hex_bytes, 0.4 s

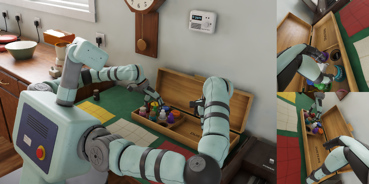R 232 530 826, 0 100 0, -5 0 100, 81, tips 13 -10 103, 18 89 104, 3 90 105. L 74 642 1103, 0 100 0, -96 0 27, 43, tips 12 -11 104, 18 -67 105, 3 -67 105. Base. Camera 733, 0 45 89, 100 0 0

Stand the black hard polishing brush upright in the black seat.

8008008008008008000008008008008008008008008008007E783D7C6800800800780800800800800800800800800800800800800
